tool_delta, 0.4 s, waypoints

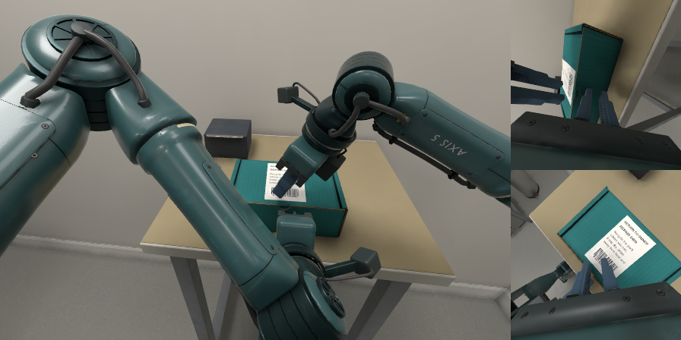R 52 271 330, -34 91 24, 58 1 81, 20. L 59 328 279, 9 47 88, -5 88 -47, 14. Base. Camera 377, 0 58 81, 100 0 0

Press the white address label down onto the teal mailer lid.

R501501490500501500540 L495499493499500498516 B500500500
